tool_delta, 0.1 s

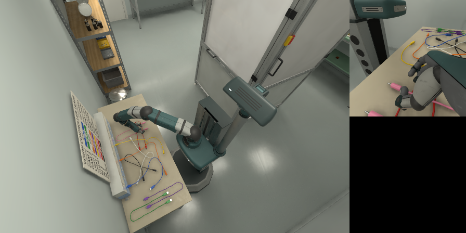R -268 1250 673, 58 75 32, 49 -1 -87, 17, tips 17 24 106, 17 70 108, 6 44 74. Base. Camera 1283, 1 84 54, 100 -1 0

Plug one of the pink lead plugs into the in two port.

R505500519497500500497t500501500i500499500m500499500 B500500500
